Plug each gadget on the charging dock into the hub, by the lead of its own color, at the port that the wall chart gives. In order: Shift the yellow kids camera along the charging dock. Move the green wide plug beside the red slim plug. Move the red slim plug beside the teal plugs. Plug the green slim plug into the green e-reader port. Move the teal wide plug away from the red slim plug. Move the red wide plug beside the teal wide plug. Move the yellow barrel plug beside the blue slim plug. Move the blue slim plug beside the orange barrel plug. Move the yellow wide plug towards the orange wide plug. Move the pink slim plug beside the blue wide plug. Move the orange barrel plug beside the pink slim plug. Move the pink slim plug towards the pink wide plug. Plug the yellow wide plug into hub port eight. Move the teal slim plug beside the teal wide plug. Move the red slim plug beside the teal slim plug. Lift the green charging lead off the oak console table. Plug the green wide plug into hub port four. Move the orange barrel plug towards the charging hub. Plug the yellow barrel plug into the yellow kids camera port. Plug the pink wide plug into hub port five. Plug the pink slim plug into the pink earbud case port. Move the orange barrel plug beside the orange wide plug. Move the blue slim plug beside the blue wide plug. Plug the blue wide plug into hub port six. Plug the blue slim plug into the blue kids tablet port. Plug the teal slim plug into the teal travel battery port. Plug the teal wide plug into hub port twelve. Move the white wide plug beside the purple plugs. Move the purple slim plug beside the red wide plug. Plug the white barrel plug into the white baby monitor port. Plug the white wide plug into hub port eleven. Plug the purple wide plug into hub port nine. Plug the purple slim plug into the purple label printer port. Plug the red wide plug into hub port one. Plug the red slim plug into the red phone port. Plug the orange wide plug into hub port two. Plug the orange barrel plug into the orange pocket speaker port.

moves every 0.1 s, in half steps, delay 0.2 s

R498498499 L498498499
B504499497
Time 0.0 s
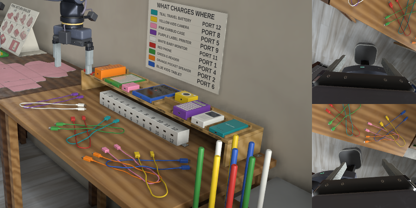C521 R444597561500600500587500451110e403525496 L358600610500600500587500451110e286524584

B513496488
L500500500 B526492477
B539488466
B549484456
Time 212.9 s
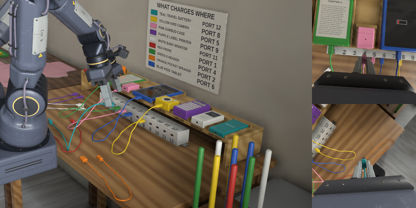C521 R472624562526596498491500400012e431525503 L471649671529593524564500424013e394545645

hold
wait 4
L504498507
L512498516
L518500519
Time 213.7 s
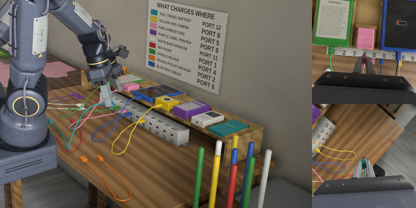C521 R472624562526597498491500400012e431525503 L471649671529592524565500424013e394545645

L517500515
L519500515
L521500520
L518500517
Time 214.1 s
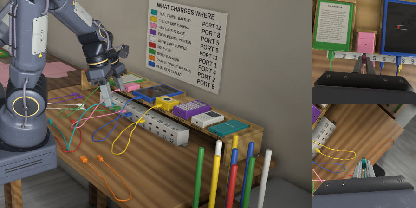C521 R472624562526596498491500400012e431525503 L473649674529593524565500424013e396547647

hold
L506500508
L498500501
L496500499
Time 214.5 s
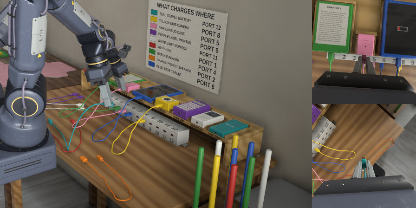C521 R472624562526596498491500400012e432525503 L475649674527593523565500424013e397549648

hold
hold
hold
R499498498500514500500
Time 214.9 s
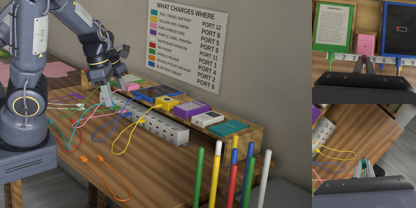C521 R472624562526597498491500400012e432525503 L474649674529592524565500424013e396547647

R499500498500528500500 L498498499500500500512
R499500496500542500500
R499502496500550500500 L496496499500500500517
R500502494500554500500 L491478494500498500500
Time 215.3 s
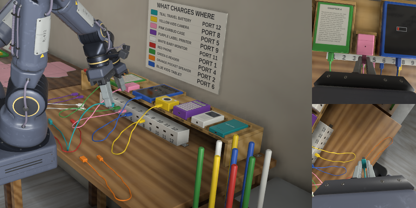C521 R472624562525597494478500402012e434525503 L474649674529592524564500424013e396547647

R500502494500554500500 L481460487500494500500
R498500493500554500500 L451460468500478500500
R498500493500554500500e543510510 L420474451500462500500
R498500493500556500500 L401488438500450500500e471444432
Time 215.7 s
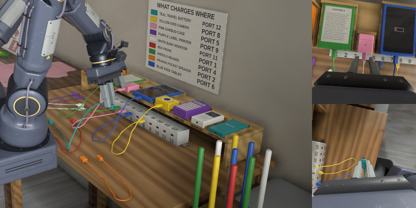C521 R473625561521597485443500418012e441526505 L472644673529592525567500426030e394545645

R500502494500554500500 L393496436500442500500e473454431
R499502496498546499500 L389502435499440502500
R499500496500536500500 L387502434499438502500
R499498498501520498500 L389502435499440502500
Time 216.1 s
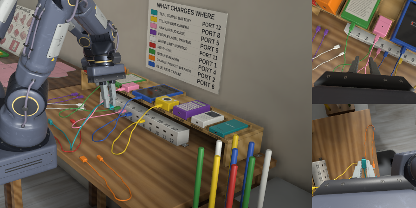C521 R473625559514597478416500446012e448528507 L451642660518592534589499455030e387533632

L387502434499438502500
L387502434500438500500
R498500501500500500500 L393506438500440500500
L400520442499442502500
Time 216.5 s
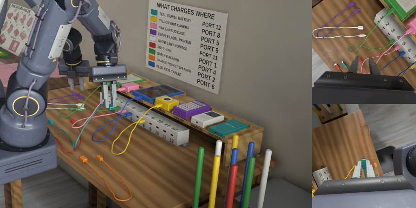C521 R473625559511596476409500458012e450529508 L429642647502593538600499497030e381527619

L418538453499446502500
L446562469499456502500
L475576487499468502500
L493574496498478499500
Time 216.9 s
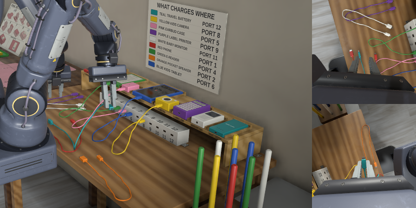C521 R473625559511596476409500458012e451529508 L410648636487593536593499536030e379525612

L498558499498486499500
L498534499498492499500
hold
L498500499501500498500
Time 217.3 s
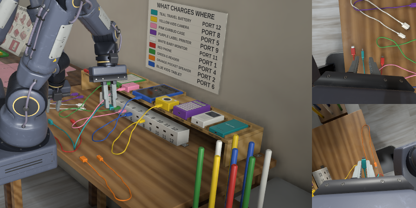C521 R473625559511596476409500458012e451529508 L408662635481593533587500550030e396533607

Le499500504
hold
R498498499
R498498499499500502500 L498502501500498500500
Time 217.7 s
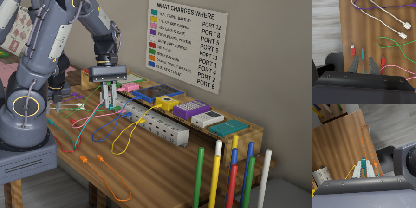C521 R473625559511596476409500458012e451529508 L408663635481593533587500550030e398534607

R498500501495502511500 L496514515500492500500
R496500505490504522500 L496528530500486500500
R495502509482504535500 L495534534500484500500
R493502511478506542500 L497530526500488500500
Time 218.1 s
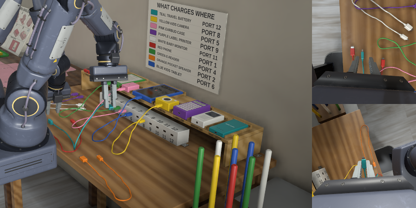C521 R473625559506596474409494458012e452529508 L408665637480593532585500553030e399535608

R493502511478506544500 L496524514500494500500
R493502511478506542500 L498520506
R494502507480504536500 L503512505
R494502507482504528500 L510504509
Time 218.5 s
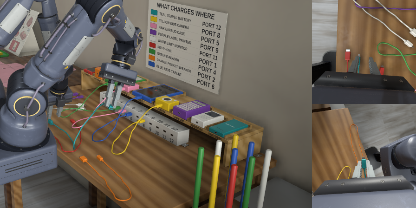C521 R472626562477589460414462465012e469538515 L408671642477593530580500559030e406540612

R495500505489502516500 L513502512
L515502512501498498500
L515504512
L514504510
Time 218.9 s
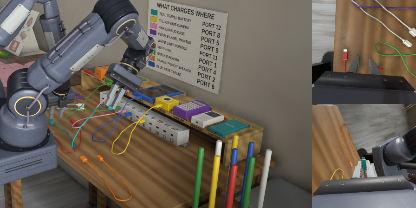C521 R472627563461579452422444472012e478546522 L410671643476592530580501559030e408541613

L508490502
L498470491
L492464475
L492468462
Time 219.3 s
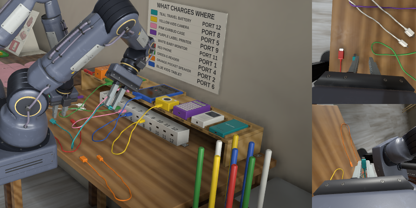C521 R472627563461579452422444472012e478546522 L413670645477593530580500560030e407542615

L493474459
L492478462
L494486478
hold
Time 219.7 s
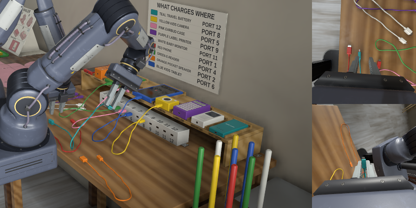C521 R472627563461579452422444472012e478546522 L411664637477593530580500560030e401536611

L498500499
hold
hold
hold
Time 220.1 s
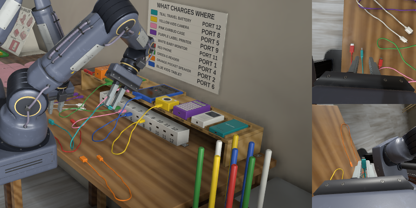C521 R472627563461579452422444472012e478546522 L411663636477593530580500560030e399535609

hold
R496500499
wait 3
R508514492507492489500e499500487
R520534481514484479500 Le497500510
